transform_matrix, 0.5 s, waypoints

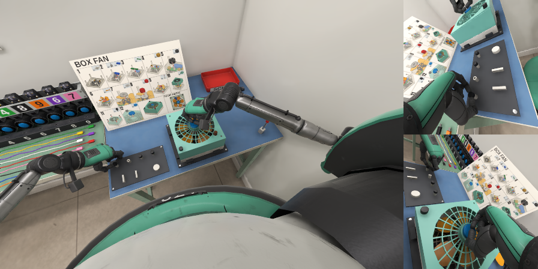R 416 -82 912, 1 2 -100, 71 71 2, 0, tips 18 39 101, 19 56 102, 7 44 72, -9 41 64, -21 39 58. L 368 262 820, 0 -1 -100, -58 82 -1, 5, tips 18 -33 106, 18 -62 108, 7 -45 62, -10 -43 55, -22 -42 50. Base. Head -15 59. Camera 72 -17 1423, 49 -13 -86, -26 -97 0
right matrix: -0.707 0.707 0.014 0.416 0.707 0.707 0.018 -0.082 0.003 0.022 -1.000 0.912; gripper: 0.000; thumb: 0.018 0.039 0.101; index: 0.019 0.056 0.102; middle: 0.007 0.044 0.072; ring: -0.009 0.041 0.064; little: -0.021 0.039 0.058
left matrix: -0.818 -0.576 0.004 0.368 -0.576 0.818 -0.013 0.262 0.004 -0.013 -1.000 0.820; gripper: 0.005; thumb: 0.018 -0.033 0.106; index: 0.018 -0.062 0.108; middle: 0.007 -0.045 0.062; ring: -0.010 -0.043 0.055; little: -0.022 -0.042 0.050
base: 0.000 0.000 0.000
head: -0.262 1.025

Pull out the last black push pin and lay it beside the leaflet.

right matrix: -0.706 0.708 0.002 0.414 0.708 0.706 0.007 -0.084 0.004 0.007 -1.000 0.900; gripper: 0.005; thumb: 0.017 0.033 0.106; index: 0.018 0.061 0.107; middle: 0.007 0.044 0.071; ring: -0.010 0.041 0.065; little: -0.021 0.039 0.057
left matrix: -0.818 -0.576 0.002 0.369 -0.576 0.818 -0.013 0.260 0.006 -0.012 -1.000 0.890; gripper: 0.015; thumb: 0.017 -0.025 0.107; index: 0.017 -0.069 0.108; middle: 0.006 -0.044 0.072; ring: -0.010 -0.041 0.062; little: -0.021 -0.040 0.056
